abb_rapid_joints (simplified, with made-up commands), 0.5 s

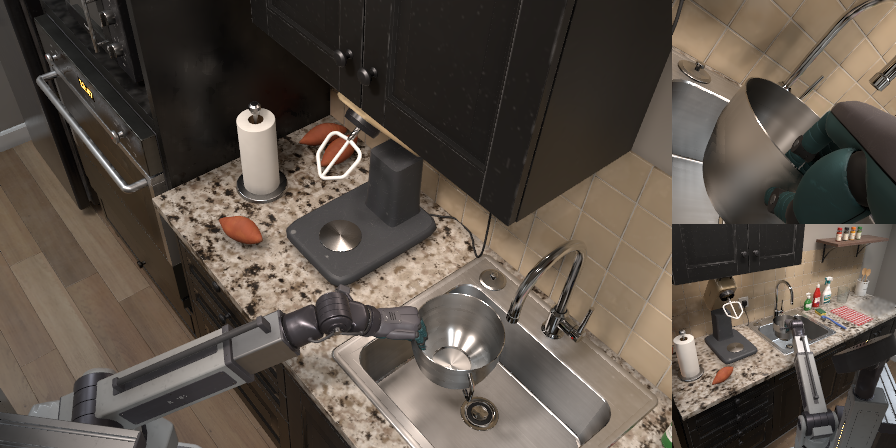R joints 73 115 94 0 -56 1, 273 -661 995, 12 -36 -93, 27 -89 38, 0, tips 16 42 121, 20 60 122, 3 51 123, -13 55 119, -27 64 108. Torso joints 393. Camera -648 -612 2321, 68 9 -73, 14 -99 0
MoveAbsJ [72.5,115.4,94.2,0.1,-56.3,0.7], v10, fine, tool0;
g_MoveTo 0.0;
Set_thumb [15.7,41.7,121.2];
Set_index [20.5,59.7,122.1];
Set_middle [2.9,51.4,122.8];
Set_ring [-12.6,55.0,118.8];
Set_little [-27.5,64.4,107.6];
Set_torso [392.8];

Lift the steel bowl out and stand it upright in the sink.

MoveAbsJ [72.9,106.1,60.4,0.5,-45.9,0.0], v300, fine, tool0;
g_MoveTo 0.5;
Set_thumb [16.7,73.7,101.2];
Set_index [20.0,43.5,116.8];
Set_middle [4.9,40.2,116.7];
Set_ring [-12.1,52.0,117.0];
Set_little [-28.0,63.6,107.6];
